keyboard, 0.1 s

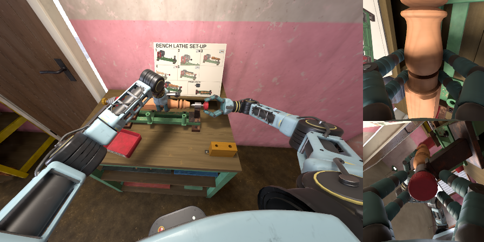R 134 440 483, -100 1 5, -2 82 -57, 44, tips 18 -30 130, 19 30 131, -19 30 131, -19 -30 131. L -88 434 494, 8 88 46, -5 47 -88, 46, tips 19 31 130, 19 -31 131, -19 -29 131, -19 28 130. Base. Head -16 49. Camera 586, 0 76 65, 100 0 0

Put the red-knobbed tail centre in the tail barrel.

R> r1 i12 L> x15
